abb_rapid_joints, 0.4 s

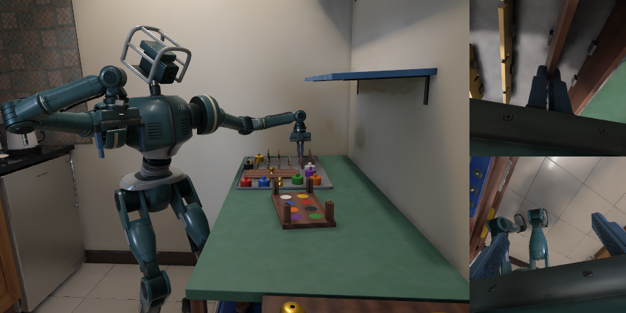R joints 114 63 -87 115 -69 108 -125, 372 -272 270, 0 0 -100, 0 -100 0, 110. L joints -45 63 69 61 76 -100 -96, 161 735 54, 15 -15 -98, 70 71 0, 5. Torso joints 319. Base. Camera 1313 -564 443, -78 58 -22, 60 80 -5
T_ROB_R: MoveAbsJ [114.1,62.8,-86.6,114.5,-68.9,107.6,-124.6], vmax, fine, tool0;
T_ROB_R: g_MoveTo 110.0;
T_ROB_L: MoveAbsJ [-45.1,63.4,69.2,61.0,75.7,-99.8,-96.4], vmax, fine, tool0;
T_ROB_L: g_MoveTo 4.8;
Set_torso [319.1];
Set_base [0.0,0.0,0.0];

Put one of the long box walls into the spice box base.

T_ROB_L: MoveAbsJ [-46.0,64.0,72.9,62.9,75.2,-103.1,-94.8], vmax, fine, tool0;
T_ROB_L: g_MoveTo 0.0;
Set_base [-0.1,0.0,0.0];
